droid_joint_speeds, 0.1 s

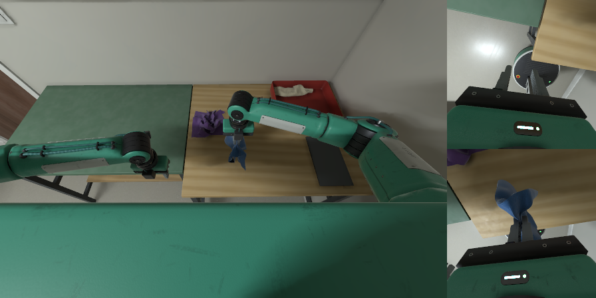R joints 57 25 -79 101 60 -92 73, 514 -54 195, 0 -1 -100, 0 -100 1, 4. L joints 56 59 -92 130 56 -79 75, 371 244 181, 0 1 -100, 1 -100 -1, 41. Torso joints 821. Base. Head 0 60. Camera 122 1 815, 50 0 -87, 0 -100 0

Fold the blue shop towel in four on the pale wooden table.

[0.09, -0.04, -0.04, -0.10, 0.07, 0.03, -0.46, 1.00, 0.00, 0.00, 0.00, 0.00, 0.00, 0.00, 0.00, 0.62, 0.000, 0.000, 0.000, 0.00, 0.00, 0.00]
